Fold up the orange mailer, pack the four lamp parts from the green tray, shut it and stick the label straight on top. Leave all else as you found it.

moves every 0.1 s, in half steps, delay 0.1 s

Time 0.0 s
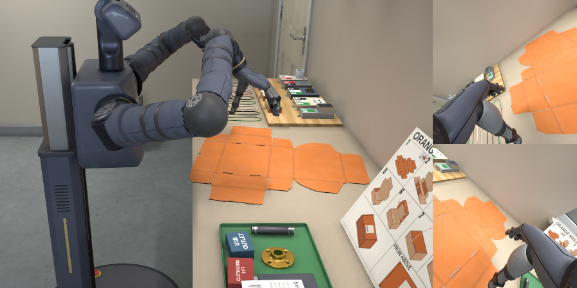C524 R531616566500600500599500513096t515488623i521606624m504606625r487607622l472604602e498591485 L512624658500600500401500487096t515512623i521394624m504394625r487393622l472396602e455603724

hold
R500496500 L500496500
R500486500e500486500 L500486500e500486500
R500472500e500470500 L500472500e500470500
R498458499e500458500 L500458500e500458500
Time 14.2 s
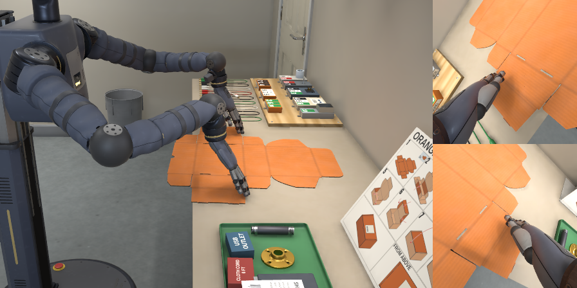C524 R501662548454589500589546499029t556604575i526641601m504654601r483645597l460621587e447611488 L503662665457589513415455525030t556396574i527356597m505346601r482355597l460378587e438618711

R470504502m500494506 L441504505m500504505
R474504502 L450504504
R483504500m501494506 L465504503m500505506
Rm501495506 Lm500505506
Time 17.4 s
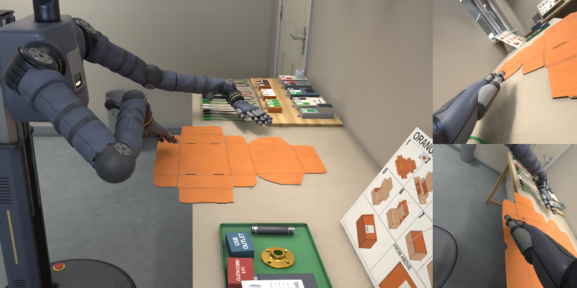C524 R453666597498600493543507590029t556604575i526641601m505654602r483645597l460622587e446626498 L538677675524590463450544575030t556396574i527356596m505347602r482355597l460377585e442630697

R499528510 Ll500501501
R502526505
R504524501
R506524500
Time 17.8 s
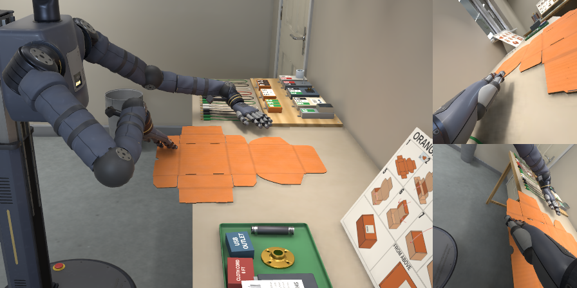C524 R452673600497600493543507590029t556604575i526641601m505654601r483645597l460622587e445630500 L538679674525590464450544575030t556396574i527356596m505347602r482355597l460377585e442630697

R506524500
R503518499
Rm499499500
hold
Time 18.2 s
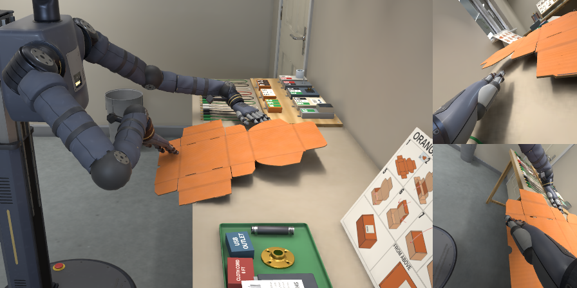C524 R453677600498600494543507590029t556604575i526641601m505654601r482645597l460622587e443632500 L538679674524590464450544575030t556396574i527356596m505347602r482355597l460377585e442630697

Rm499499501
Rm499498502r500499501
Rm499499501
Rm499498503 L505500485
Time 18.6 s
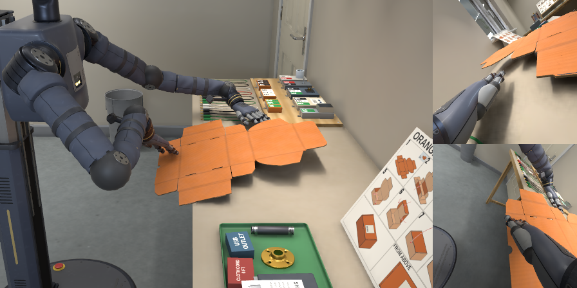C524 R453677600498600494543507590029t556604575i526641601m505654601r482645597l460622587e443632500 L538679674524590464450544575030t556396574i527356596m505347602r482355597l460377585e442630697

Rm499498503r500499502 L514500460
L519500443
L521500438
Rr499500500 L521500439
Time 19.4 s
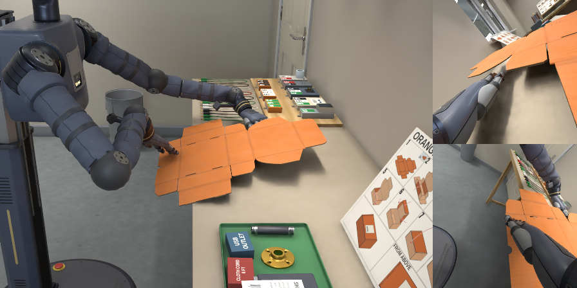C524 R453677600498600494543507590028t556604575i526641600m504653602r482645598l460622586e443632500 L546679653524590463451544575030t556396574i527356596m505347602r482355597l460377585e449631686

R500476500r500499501 L507500479
R500466500 L502500494
R497460501m500501499r500501500
R503462499500506500500m501501499
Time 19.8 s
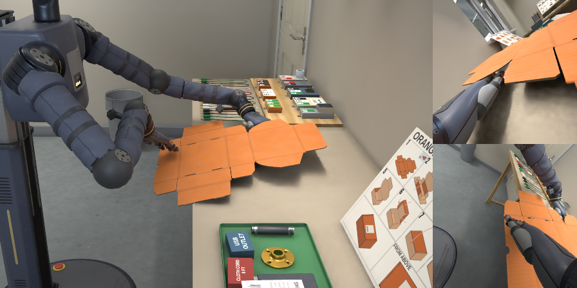C524 R453673599497600493543507590028t556604575i526641600m504652603r482644598l460622586e445630500 L547679648524590463451544575030t556396574i527356596m505347602r482355597l460377585e450631684

R510470495503512499500
R522482491503520497500
R537492485506528496500e492498487
R546498484506532494500e490502486 Li500501501
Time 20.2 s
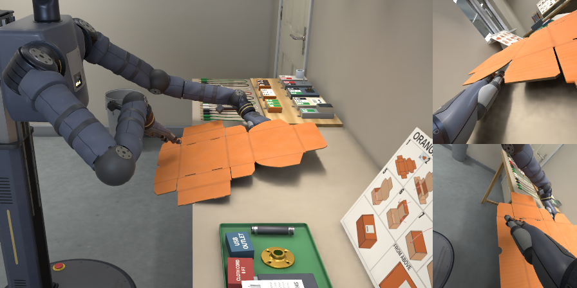C524 R456667598498600495553505585028t556604575i526641600m505653603r482645597l460622586e445629499 L547679648524590463451544575030t556396574i527356596m505347602r482355597l460377585e450631684

R551500486507534492500e488508492
R553500488507536492500
R557498488507536492500
R552500490508534494500
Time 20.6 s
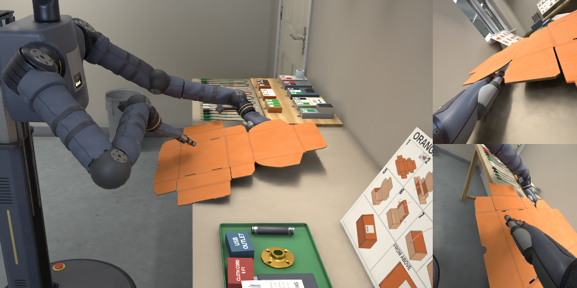C524 R467666596503600500571498570028t556604575i526641600m505653603r482645598l460622586e443630498 L547679648524590463451544575029t556396574i527357597m505347602r482355597l460377585e450631685

R544506494506528494500 Li500499500
R533516497504518495500
R527528496501510498500
R518536496 Li501499499
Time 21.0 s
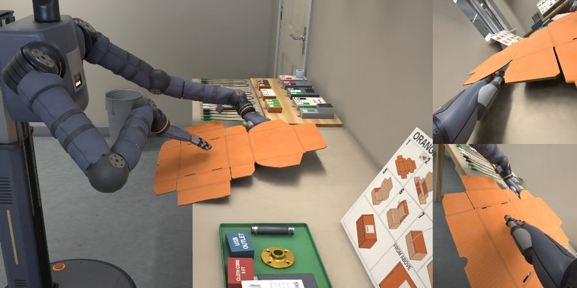C524 R477668594507600504584492554028t556604575i526641600m505653603r482645598l460622586e442633499 L547679648524590463451544575030t556396574i527356597m505347602r482355597l460377585e450631685

R508540494
R502538494
R498536495500500500500
R494536494m499497503r500497503e491504495
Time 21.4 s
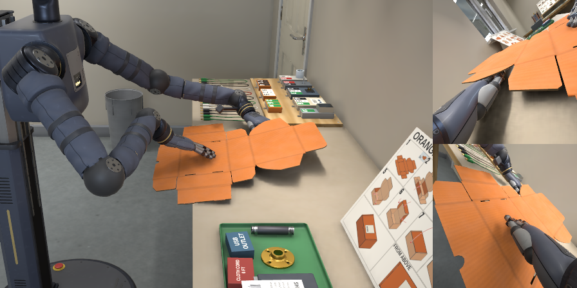C524 R479675594508600504584491553030t556604575i526641600m505656599r482646597l460622586e439636499 L547679648524590463451544575030t556396574i527356596m505347602r482355597l460377585e450631684

R491538495i501501498 Li499500499
R489540494i500497503m499495506r500497502 Lt501500500
R488540492i501499500m499496505r500498502 Li499501500
R488538492i501496504 Lt499499500i500499498
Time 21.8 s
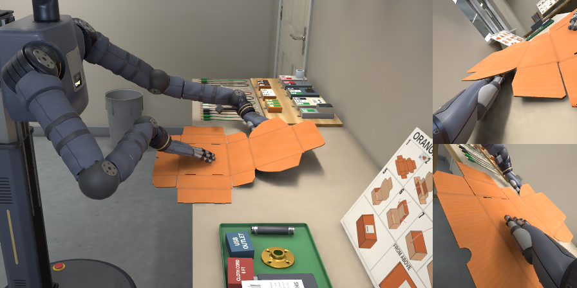C524 R479679594512599507584486553033t556604575i526646594m505658596r482647594l460622586e436637497 L547679648525590463451544575030t556397575i527357598m505347602r482355597l460377585e450631684

Ri502495504m499493509r501497503
Ri502495504m499491511r501496505 Lt500499499i500498496
Rm499490513r501495506 Lt499499499i501497495
Ri503495505m499489514r501494508 Li501496494
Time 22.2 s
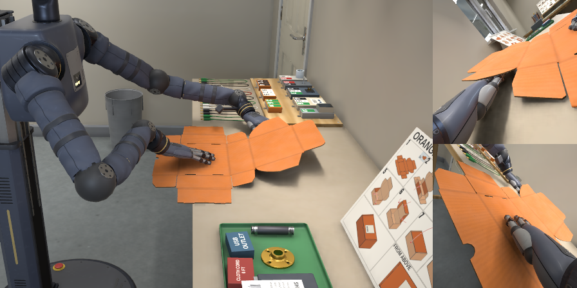C524 R479681593514599508584484553036t556604575i526648590m504661592r482650590l460623586e435638497 L547679648525590463451545575029t556396575i526359600m505347602r482355597l460377585e450631684

Ri502493507m499487516r501493509 L503492486502502501500t498498499i501496492
Ri502493508r501492510 L503486465502506501500i501495491
Ri502493509m499486517 L504476453501510503500t498498498i501495491
Ri502493509m500485518r502491510l500502497 L501468454505512504500t502500499i500498496
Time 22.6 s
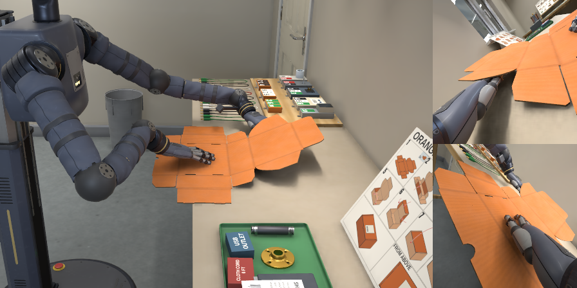C524 R478680593514599508584484552035t556604575i526647590m503660593r481649591l460623586e435638497 L547677644523590463453544576030t554396574i527355593m505347602r482355597l460377585e451630683

Ri502492510m500484519r502491511 L500452468509516505500t501500499i500501502
Ri502492510m500483519r502491511l500502498 L498436489511522506500t502501499i499504506
Rm500482519r502491511 L495420502513526505500t502501499i499503506
Ri502492509m500481520r502489512 L491412508515530505500t502501500i500501503
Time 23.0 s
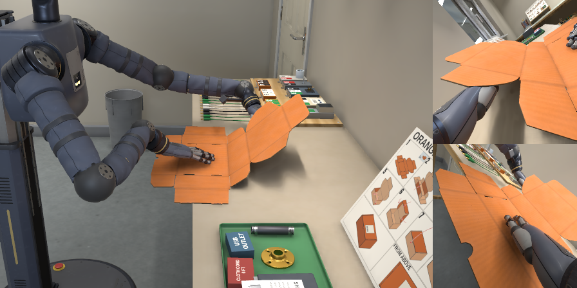C524 R479680593515599508584483552033t556604575i527646593m504658596r482648594l460624585e435638497 L547666639515593466463538585030t555396574i527355594m505347602r482355597l460377585e457622682

Ri502492509m500480520r503488513 L480410508515532505500t500501500i500501502
Ri502492509m500479521l500499500 L466412505513530505500t501500500
Ri502492509m500478521r503488512l500499501 L450424504509520503500e489480545
Ri501491510m500477521r502488512l500499501 L434440501t502500500e466506567
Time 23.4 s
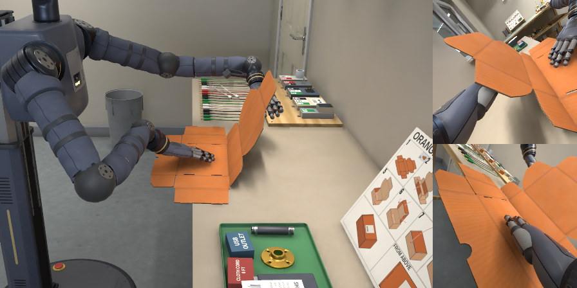C524 R479680593516598508584482552032t556604575i527644595m504657598r482646596l460624584e435638497 L542649641507596472480528594030t554396574i527356597m505347602r482355597l460377585e460614684

L420456500501502503500t501500500e449520575
Ri501491510m500477521 L412470497499502502500
Ri501492509m500476521 L408480496t503501500
L406492495t504501500
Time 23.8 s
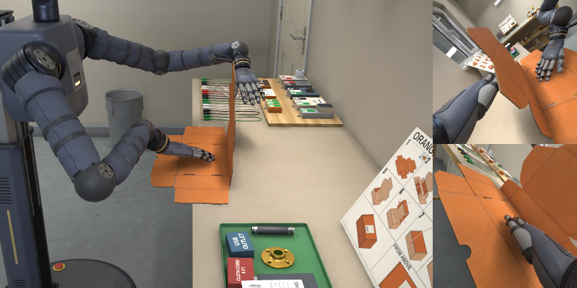C524 R479679593516598509583482552031t556604575i527643597m504655600r482645598l460623585e435638497 L525638641505597475483526595029t553395574i527357597m505347602r482355597l460377585e450616699

Ri501493508m500476521 L406504495t504501500
Ri501492508m500475521 L406516495t503501500
Ri501490509 L410528497t504502499e430508550
Ri501489510 L414536498e429502547
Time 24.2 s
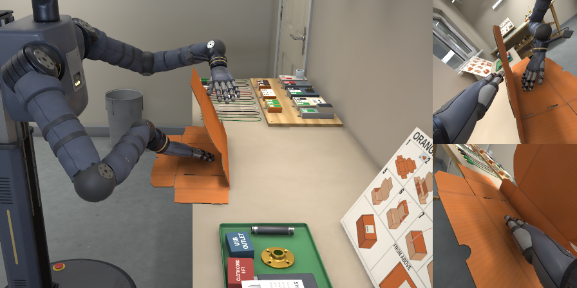C524 R479679593516598509583482552030t556604575i527643598m504655600r482644598l460623585e435638497 L502639640505597475484526595029t555396574i527357597m505347602r482355597l460377585e431621714

Ri501493507m500475521r503490509 L418546497t503501500
Rm500475521r503491508 L425556497t505502500
Ri501494506m500474521 L440554496
L458542498t500500501
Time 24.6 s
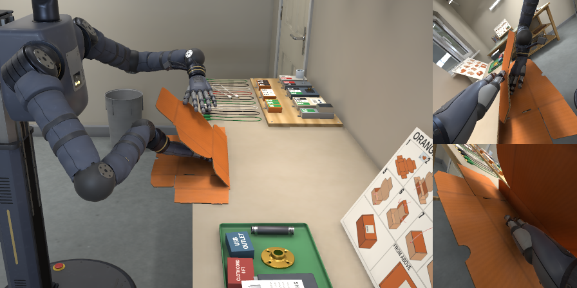C524 R479679594516598509583482552030t556604575i527643598m504654601r482644599l460623585e435638497 L486648640505597474484526595030t558397574i527357597m505347602r482355597l460377585e420621720

Rm501474521 L477526499t501501500
Ri501494506 Lt501501501
Rm501473522 L509500499t502502502
L527482501t505503503
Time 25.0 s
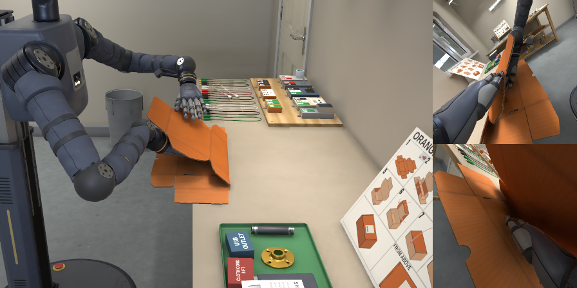C524 R479679593516598509583481552030t556604575i527643598m504654601r482644598l460623585e435638497 L480653640504596473483527595028t553394572i527357597m505347602r482355597l460377585e415622722

L547464504504500499500t505503503
Ri501495505 L563450507506500500500t504503502
Rm501472522 L576446513508498501500t501501502
Ri500495505r503492508 L584448520508496501500t499500501
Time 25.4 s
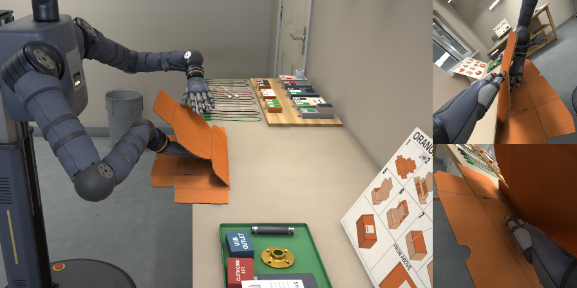C524 R479679593516598509583482552030t556604575i527643598m504654601r482643599l460623585e435638497 L490645641504597476483524596031t558398575i527357597m505347602r482355597l460377585e426621718

L583456524508494501500t501500500
L573468527508494501500t499500500
Ri500496505m500471523r503493508 L568478536510494501500t500500499
L572482550512492502500t499499500
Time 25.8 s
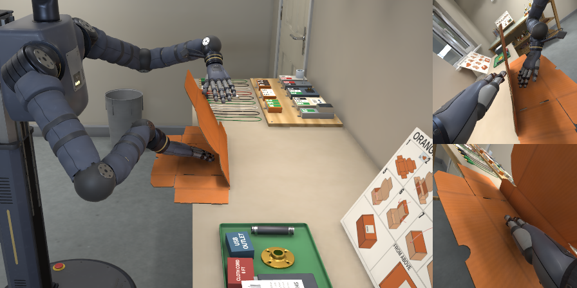C524 R479679593516598509583482552030t556604575i527643598m504654601r483644599l460623585e435638497 L505637646503598481480519596031t558397575i527357597m505347602r482355597l460377585e435618713

Rr502493507 L571490558512488502500
Ri500496504r503492508 L566496561512488502500t499499500
R486534493 L559502567514486503500
R486526493m501470523r502494506 L554506571514484503500
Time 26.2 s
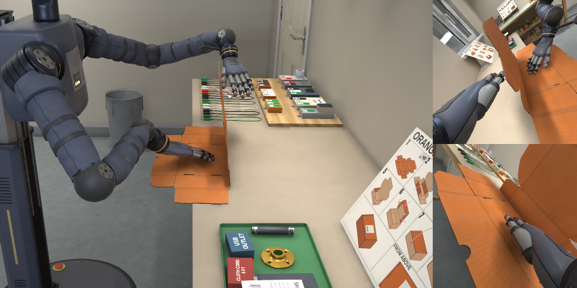C524 R479679593516598509583482552030t556604575i527643598m504654601r482644599l460623585e435638497 L521634660502600491471509595030t556397575i527357597m505347602r482355597l460377585e445611708

R487514494 L540508573513482505500t501500499
R487502494 L525504570513480505500e501476509
R489496494i500498502 L511502565513480505500t499500500e492478516
R491498495i500501498r502497503 L504502556513480505500t499500500
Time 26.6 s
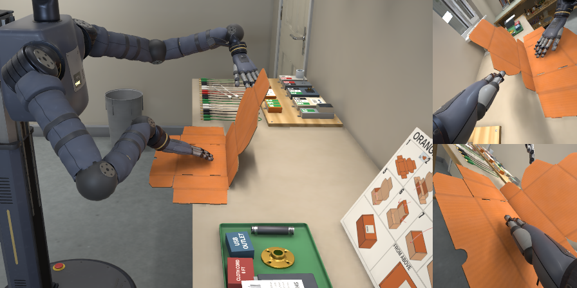C524 R478677593514599507584484552026t556604575i527640601m505650605r483640602l460623585e436637497 L528635674500600500459500591030t556396574i527357597m505347602r482355597l460377585e446607708

R495502496i500503496m500475517r500503497 L500502536509486503500
Ri500504496m500479513r498506494 L499502515
Rm500482512r498506493
Rm500484510
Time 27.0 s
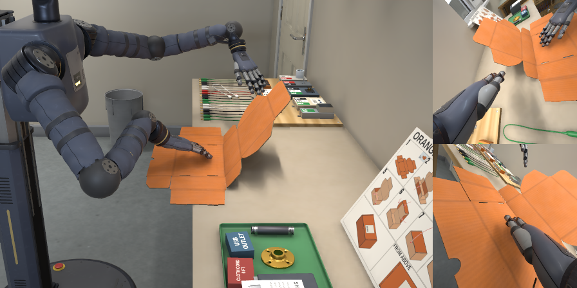C524 R478674593511599506584487553024t556604575i527643597m505643612r483643600l460623585e438636497 L528635683497600506450493587030t555396574i527357597m505347602r482355597l460377585e445605710

Rm500485510
Rm499487509
Rm499488509
Rm499489508 L503502499
Rm499491507
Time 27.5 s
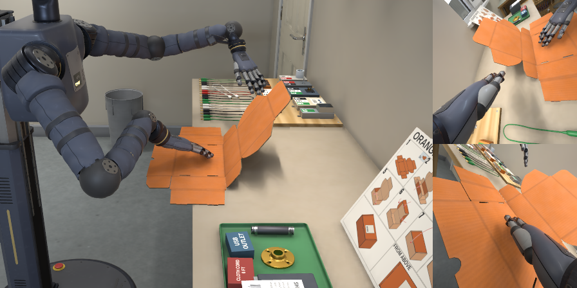C524 R478674593511599506584488553025t556604575i527644597m504644611r483645597l460623585e438635497 L528635683497600506451493587030t555396574i527357597m505347602r482355597l460377585e445605710

Rm500492506
Rm500494505
Rm500495505
R497510497m500493506 L501500498
R499502497m499494506e506488502 L503494499e500492500
R499490497m499495505e506476502 L502482501e500478500
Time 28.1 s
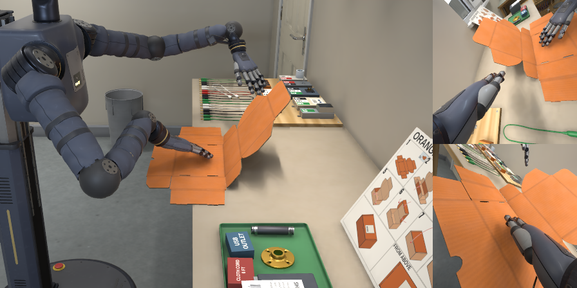C524 R477675593510599506584489553027t556604575i527644597m505647609r483645597l460623585e438635497 L528635682497600506451493587030t555396574i527357597m505347602r482355597l460377585e445604710

R499476497m499497503e503464503 L502468501e500466500
R499460497m499499500e503456503 L498456499e500458500
R500446500m500505495e506452502 L498446499e503452499
R499444502m501508493e506454502 L498446499e503452499
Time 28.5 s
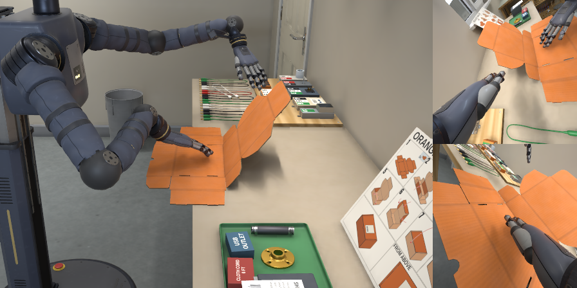C524 R477669592508600504585491553025t556604575i527644597m504643612r483645597l460623585e438629497 L528629683497600506451493587030t555396574i527357597m505347602r482355597l460377585e445598710

R499452502m501508492e502456501 L500454500e500456500
R500458500e500456500 L500460500e500458500
R500456500m500500499e500456500 L500458500e500456500
R500456500m500499500e500456500 L500456500e500456500
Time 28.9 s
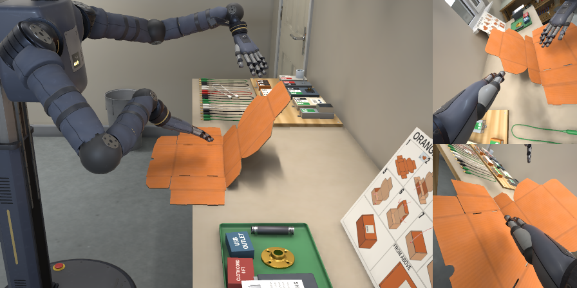C524 R477657592507600504585492553028t556604575i527644597m505650606r483645597l460623585e439616497 L528617683497600506451493587030t555396574i527357597m505347602r482355597l460377585e445586710

R500456500m500504495e500456500 L500456500e500456500
R500458500m500505494e500456500 L500456500e500456500
R500458500e498458499 L500458500e500458500
R498460499e498458499 L500460500e500458500
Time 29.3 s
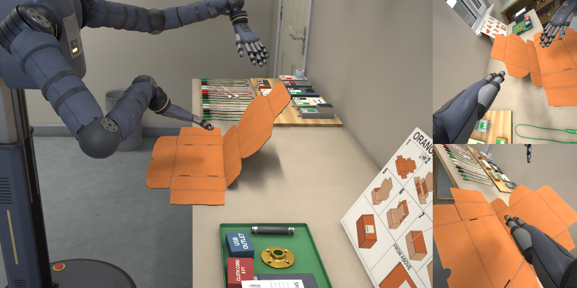C524 R477648592507600504585492553028t556604575i527644597m504650606r483645597l460623585e439607497 L528607683497600506451493587030t555396574i527357597m505347602r482355597l460377585e445576710

R498458499m500499500e498458499 L498460499e500458500
R501462498e498458499 L498462499e500460500
R500474500m500504495e496464499 L500472500e498466499
R500488500m500506493 Le500482500
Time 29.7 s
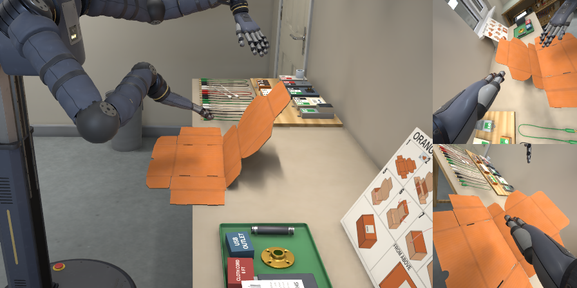C524 R477639592507600504585492553027t556604575i527644597m504647609r483645597l460623585e438598497 L528599683497600506451493587030t555396574i527357597m505347602r482355597l460377585e445568710

L500498500
L500500500
Rm500499500
hold
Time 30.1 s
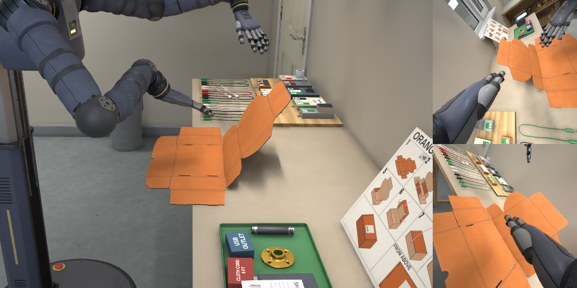C524 R477638592507600504585492553029t556604575i527644597m504651606r483645597l460623585e438597497 L528598683497600506451493587030t555396574i527357597m505347602r482355597l460377585e445567710

Rm500499500
Rt500499501i500497503m500500499
Rt500493508i501489511m500466517r500489510l500496504
Rt495486514i502483516m500415506r503435523l503471518
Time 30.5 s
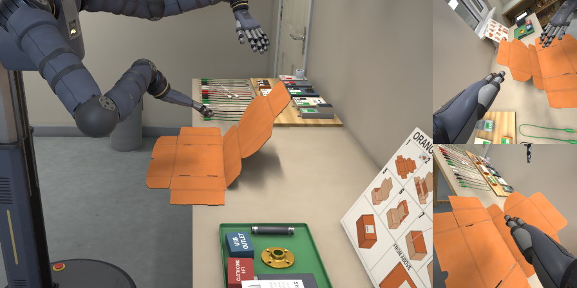C524 R477638592507600504585492553026t555604575i527643597m505646611r483645597l460623585e438597497 L528598683497600506451493587030t555396574i527357597m505347602r482355597l460377585e445567710

Rt487481516i502472520m501399463r507398493l512429510
Rt479482512m501435437r507413450l517421473
Rt483490506l512449452
Rt491496502i500494502l507485464
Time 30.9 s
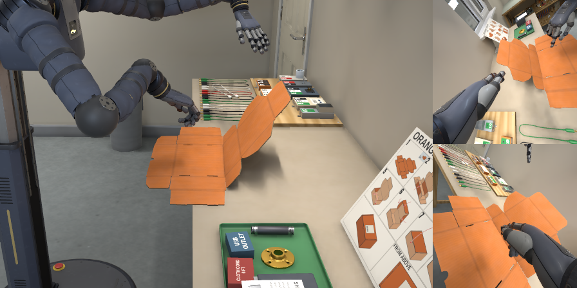C524 R477638592507600504585492553000t538583594i529614620m505540575r490537578l473540581e438597497 L528598683497600506451493587030t555396574i527357597m505347602r482355597l460377585e445567710

Rt497497501m500500494r500500493l503500488
Rt500497500r500501494l501501495
Lt501501502i500502503m500503503
Rr500501497 Lt499506508i502507508m500536522r501514512l501503504
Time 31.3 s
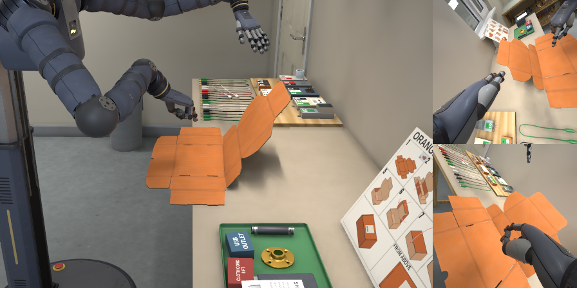C524 R477638592507600504585492553000t533579595i529610621m505540564r490537561l478537556e438597497 L528598683497600506451493587030t555396574i527357597m505347602r482355597l460377585e445567710

Lt495513514i502519517m500590514r504566523l504528518
Lt486519516i502523517m501605469r507602491l513571509
Lt480518512i501523514m501570440r506585448l517579472
Lt483510505i500514508m501523453r504540444l511552453
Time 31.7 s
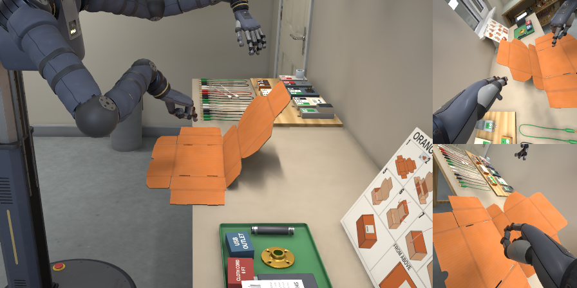C524 R477638592507600504585492553000t533578595i529610621m505540564r490538559l478538554e438597497 L528598683497600506451493587000t549409589i529374613m505438615r486424619l467412604e445567710

Lt492505502i500508504
Lt498503501i500504502m500500494l503500488
Lt500503501m500499495r500499495l501499495
L480514495l500499496
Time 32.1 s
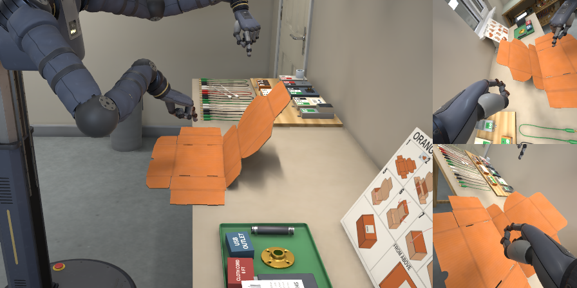C524 R477638592507600504585492553000t533578595i529610621m505540564r490538559l478538554e438597497 L528598683497600506451493587000t533419594i529389621m506461567r490464563l478464558e445567710

L453534490502498501500t500502500l500499498
R496502492500498500500 L431550485501496503500l500500499
R494504481497496501500 L417558482501496503500
R489510452497492503500 L414564481501496503500
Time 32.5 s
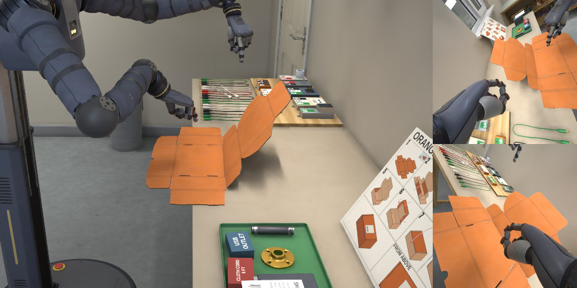C524 R477639591507600504584492554000t533578595i529610621m505540564r490538559l478538554e437597495 L517606680496600507449492586000t533422595i529390621m506460564r490463559l478463555e433573718

R485516421496486505500 L414564479502496501500t499500500
R479522400494482506500 L415562477502496501500
R477524395493480508500 L412562478501496503500
R478524397493482508500e449432427 L414564481e437482529
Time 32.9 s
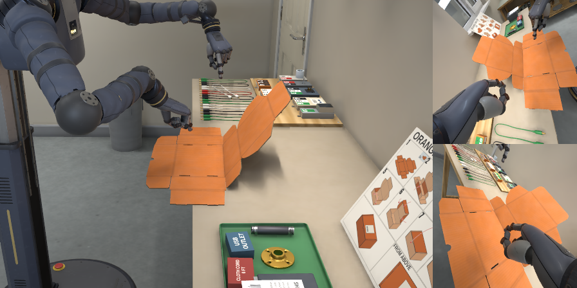C524 R473643574503600500578498563000t533578595i529610621m505540564r490538559l478538554e427587479 L499620676495600509447490584000t532422595i529390621m506460564r490463559l478463555e417574726

R479522400493482508500 L415566483501498503500
R480524398493482508500 L417570488501496503500
R481526396493480508500 L420574494501496503500
R482524399493480508500 L425574497502496501500
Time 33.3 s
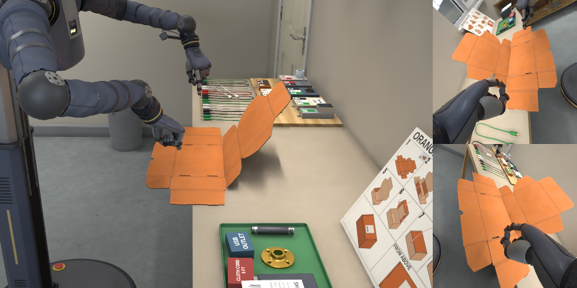C524 R468648551497600495568505573000t533578595i529610621m505540564r490538559l478538554e416573467 L480635673493599509445488582000t532422595i529390621m506460564r490463559l478463555e405570731

R481522402493482508500 L427576498502496501500
R484522418494484506500 L437572499501498503500
R489524439496488505500 L451562502501498503500
R494530462497492503500 L470552502
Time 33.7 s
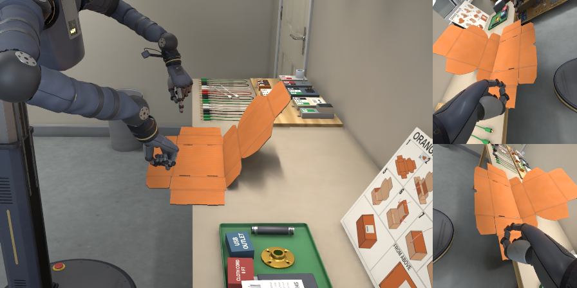C524 R465652533494599490559512580000t533578595i529610621m505540564r490538559l478538554e410566463 L467649672492599511443487581000t532422595i529390621m506460564r490463559l478463555e400568732

R496538480 L484548499
R497542490499498502500 L494546498
R499544497 L500546500
R500546500 L499546502
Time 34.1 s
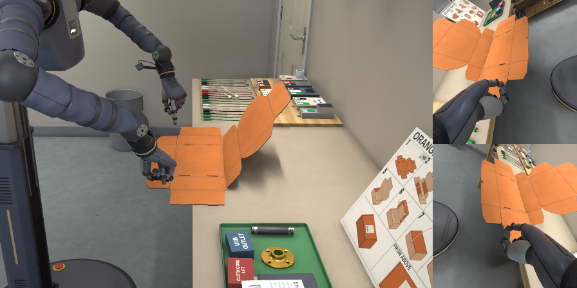C524 R464660527492599489556514582000t533578595i529610621m505540564r490538559l478538554e409567463 L462660672492599511442486581000t532422595i529390621m506460564r490463559l478463555e399572731

R500546500 L500544500
R504536499 L504534499
R513522500 L509522499
R519510500 L513510498
